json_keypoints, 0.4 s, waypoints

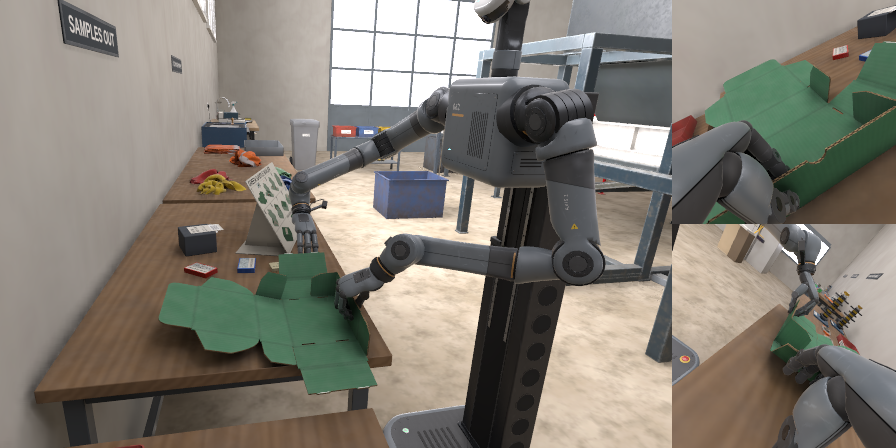R 468 -303 53, 1 15 -99, 2 99 15, 96, tips 17 -7 123, 29 107 121, 6 109 121, -19 112 118. L 430 63 49, 0 -26 -97, -100 7 -2, 0, tips 17 -33 122, 24 -47 124, 6 -47 122, -13 -46 120. Base. Camera 697 970 563, -23 -93 -30, -97 23 4
{"right": {"points": [467.0, -321.1, 171.8, 467.0, -360.2, 44.4, 469.7, -245.6, 62.0], "thumb": [17.0, -6.7, 122.7], "index": [29.2, 106.9, 120.6], "middle": [5.6, 109.1, 121.1], "ring": [-18.5, 112.1, 118.1]}, "left": {"points": [429.3, 94.7, 164.7, 419.9, 64.1, 48.6, 439.8, 62.7, 49.1], "thumb": [16.9, -33.4, 122.4], "index": [23.5, -47.3, 123.5], "middle": [5.6, -47.0, 122.2], "ring": [-12.5, -46.2, 119.9]}, "base": [0.0, 0.0, 0.000]}

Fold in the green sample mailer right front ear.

{"right": {"points": [468.7, -276.5, 210.6, 469.2, -299.1, 83.3, 471.0, -204.8, 103.0], "thumb": [17.1, -1.2, 123.9], "index": [28.2, 100.0, 125.1], "middle": [5.6, 102.3, 125.1], "ring": [-18.5, 106.8, 121.4]}, "left": {"points": [431.1, 93.0, 156.1, 419.4, 62.6, 40.2, 439.4, 61.2, 40.2], "thumb": [19.8, -54.5, 114.2], "index": [22.5, -35.1, 117.6], "middle": [5.6, -43.6, 120.5], "ring": [-12.5, -45.0, 119.4]}}
